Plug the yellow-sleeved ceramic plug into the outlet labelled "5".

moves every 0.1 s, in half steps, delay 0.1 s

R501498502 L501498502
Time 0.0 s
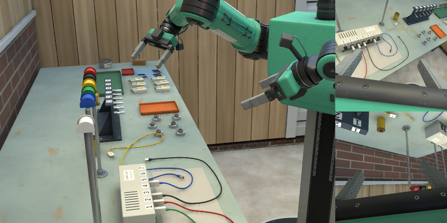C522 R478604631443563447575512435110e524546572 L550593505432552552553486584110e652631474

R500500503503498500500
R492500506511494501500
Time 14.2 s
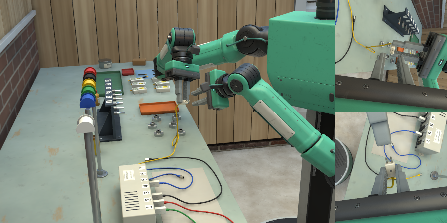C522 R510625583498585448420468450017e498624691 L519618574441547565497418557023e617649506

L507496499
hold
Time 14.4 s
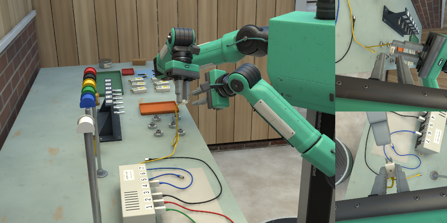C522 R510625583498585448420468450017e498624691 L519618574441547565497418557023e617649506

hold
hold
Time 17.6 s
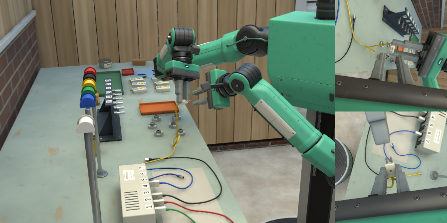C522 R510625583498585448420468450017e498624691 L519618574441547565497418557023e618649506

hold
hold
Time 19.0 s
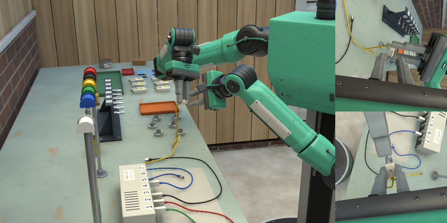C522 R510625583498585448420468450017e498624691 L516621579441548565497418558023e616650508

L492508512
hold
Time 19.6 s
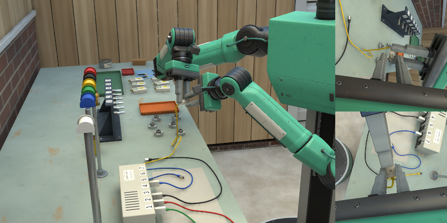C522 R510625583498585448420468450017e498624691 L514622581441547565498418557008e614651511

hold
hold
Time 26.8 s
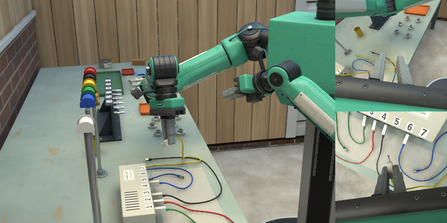C522 R499640534504595470440526576009e487629634 L544615568440547565580533550022e638637482

R496542475513536513500e503492462
R496542475513534513500e499482463
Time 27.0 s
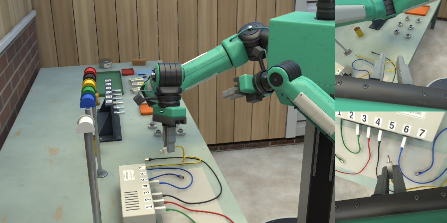C522 R498645531497597475450520584009e488630629 L544615568440547565580533550022e638637482

R495540478513534513500e505490458
R495542478514534512500e508494453
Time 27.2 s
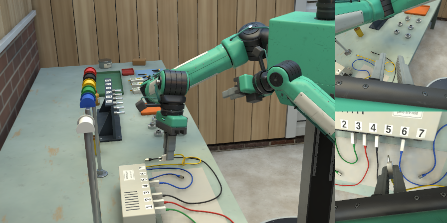C522 R498650529490598481460513591009e488628626 L544615568440547565580533550022e638637482

R495548478514534512500e507488454
R494554479511534511500e509494457
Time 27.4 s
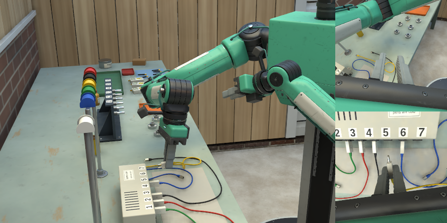C522 R497654526484598488471507596009e489628621 L544615568440547565580533550022e638637482

R490558485507524509500
R491558492504512505500
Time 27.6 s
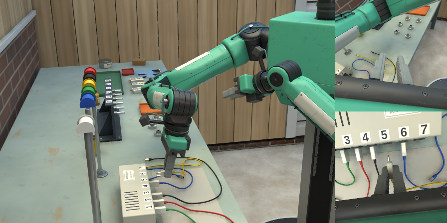C522 R496661524479598495483502599009e490627617 L544615568440547565580533550022e638637482

R493550498501504502500
R493536501
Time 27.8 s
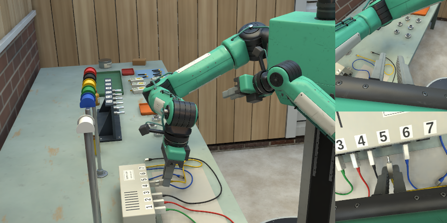C522 R495667523478597497486500599009e491629616 L544615568440547565580533550022e638637482

R496520501
R500506500
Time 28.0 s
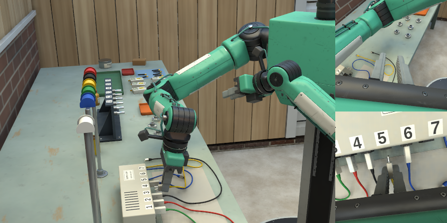C522 R494671523478597497486500599009e492631616 L544615568440547565580533550022e638637482

hold
R503498500
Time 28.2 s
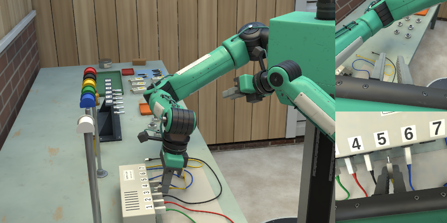C522 R494671523478597496486500599009e492631616 L544615568440547565580533550022e638637482

hold
hold
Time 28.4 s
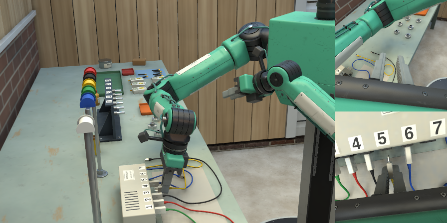C522 R494671523478597496486500599009e492631616 L544615568440547565580533550022e638637482

hold
R500498500 L501498502
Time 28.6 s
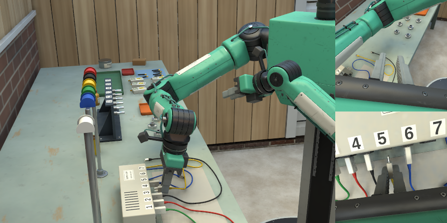C522 R494671523478597496486500599009e492631616 L544615568440547565580533550022e638637482

hold
hold
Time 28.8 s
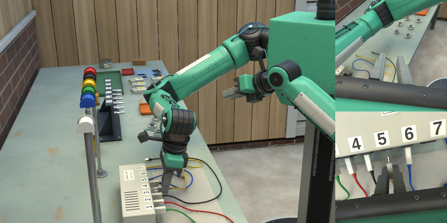C522 R494671523478597496486500599009e492631616 L544615568440547565580533550022e638637482

hold
hold
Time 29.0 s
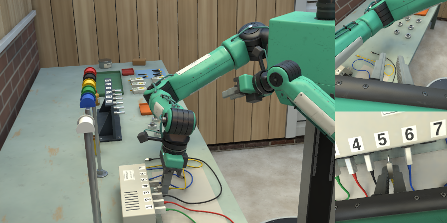C522 R494671523478597496486500599009e492631616 L544615568440547565580533550022e638637482

hold
hold
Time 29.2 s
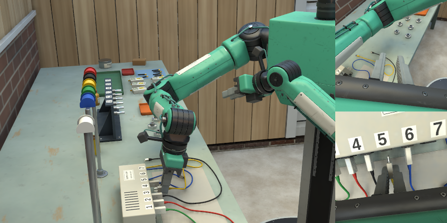C522 R494671523478597496486500599009e492631616 L544615568440547565580533550022e638637482

hold
hold
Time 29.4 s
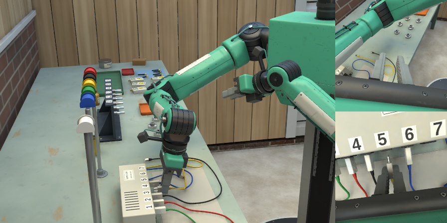C522 R494671523478597496486500599009e492631616 L544615568440547565580533550022e638637482

hold
hold
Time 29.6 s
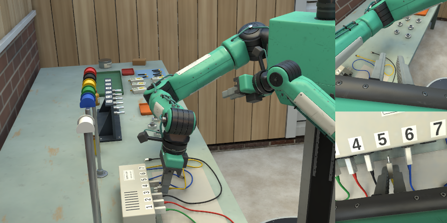C522 R494671523478597496486500599009e492631616 L544615568440547565580533550022e638637482

hold
hold
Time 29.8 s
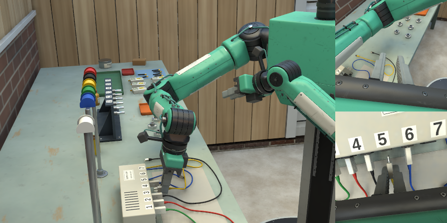C522 R494671523478597496486500599009e492631616 L544615568440547565580533550022e638637482

hold
hold
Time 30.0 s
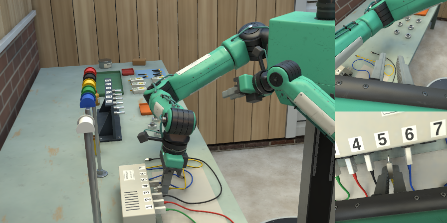C522 R494671523478597496486500599009e492631616 L544615568440547565580533550022e638637482

hold
hold
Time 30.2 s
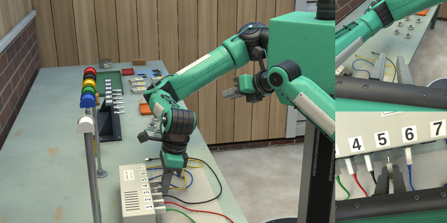C522 R494671523478597496486500599009e492631616 L544615568440547565580533550022e638637482

hold
hold
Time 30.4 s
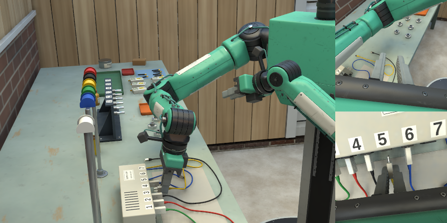C522 R494671523478597496486500599009e492631616 L544615568440547565580533550022e638637482

hold
hold
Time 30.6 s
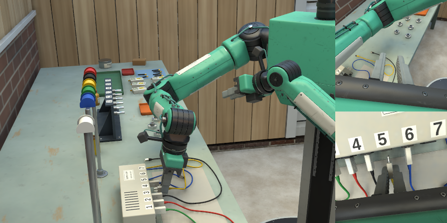C522 R494671523478597496486500599009e492631616 L544615568440547565580533550022e638637482

hold
hold
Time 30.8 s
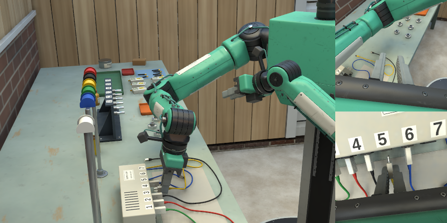C522 R494671523478597496486500599009e492631616 L544615568440547565580533550022e638637482

hold
hold
